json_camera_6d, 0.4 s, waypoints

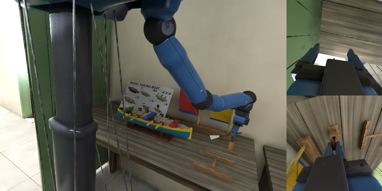R 518 219 948, -17 93 33, -52 20 -83, 15. L -471 1 1224, -2 88 47, 85 26 -45, 94. Base. Camera 529, 7 -96 -26
{"right": {"position": [0.518, 0.219, 0.948], "rotation": [0.838, 0.310, -0.450, -0.520, 0.200, -0.831], "gripper": 0.015}, "left": {"position": [-0.471, 0.001, 1.224], "rotation": [0.521, -0.397, 0.756, 0.853, 0.261, -0.451], "gripper": 0.094}, "base": [0.000, 0.000, 0.000]}

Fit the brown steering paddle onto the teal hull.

{"right": {"position": [0.466, 0.158, 0.961], "rotation": [0.837, 0.312, -0.449, -0.520, 0.197, -0.831], "gripper": 0.000}, "left": {"position": [-0.471, 0.001, 1.224], "rotation": [0.517, -0.395, 0.759, 0.856, 0.259, -0.448], "gripper": 0.094}, "base": [0.000, 0.000, -0.001]}
